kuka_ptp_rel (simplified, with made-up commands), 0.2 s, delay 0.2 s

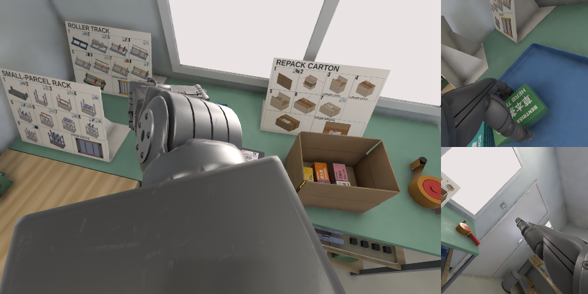R joints -6 77 -23 104 30 13 37, 505 -339 1100, 56 31 -77, 67 37 64, 25, tips 47 87 63, 22 121 82, 4 129 85, -15 122 82, -34 104 71. L joints -32 55 9 53 48 -64 123, 81 690 843, 12 -7 -99, 88 -45 14, 66, tips 13 0 105, 17 -78 105, 3 -79 105, -11 -79 102, -24 -80 90. Torso joints 919. Base. Head 75 57. Camera 70 69 1576, 14 53 -84, 97 -26 0

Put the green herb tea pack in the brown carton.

R: GRIP(25.2)
L: GRIP(59.6)
L: SET_thumb({thumb_x -0.1, thumb_y -4.8, thumb_z 0.0})
L: SET_index({index_x 0.0, index_y 6.2, index_z 0.0})
L: SET_middle({middle_x 0.0, middle_y 6.3, middle_z 0.0})
L: SET_ring({ring_x 0.0, ring_y 6.7, ring_z 0.0})
L: SET_little({little_x 1.1, little_y 5.0, little_z 1.7})
